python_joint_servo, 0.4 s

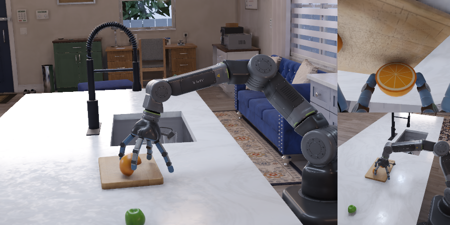R joints 50 44 65 81 144 -60 125, 635 -51 55, 32 14 -94, 32 91 25, 150, tips 0 -116 126, 115 0 128, 8 54 148, -51 0 148. Camera 648 1621 576, -7 -98 -21, -100 8 -4
arm.servo_j([0.874, 0.760, 1.134, 1.410, 2.519, -1.045, 2.181])
arm.gripper.move(0.150)
arm.move_thumb(0.000, -0.116, 0.126)
arm.move_index(0.115, 0.000, 0.128)
arm.move_middle(0.008, 0.054, 0.148)
arm.move_ring(-0.051, 0.000, 0.148)

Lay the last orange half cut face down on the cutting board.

arm.servo_j([0.893, 0.738, 1.125, 1.441, 2.528, -1.104, 2.176])
arm.gripper.move(0.139)
arm.move_thumb(0.000, -0.117, 0.125)
arm.move_middle(0.000, 0.043, 0.147)
arm.move_ring(-0.038, 0.008, 0.146)
